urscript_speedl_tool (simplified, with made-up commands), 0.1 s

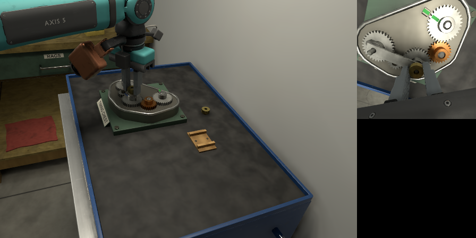R -91 416 684, 0 100 0, 86 0 -51, 24. Camera 1467, 5 60 80, 100 -8 0

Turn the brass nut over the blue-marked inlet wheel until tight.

speedl(in_tool([0.003, 0.007, 0.000, 0.01, 0.00, 0.03]), a=5)
rq_move(174)
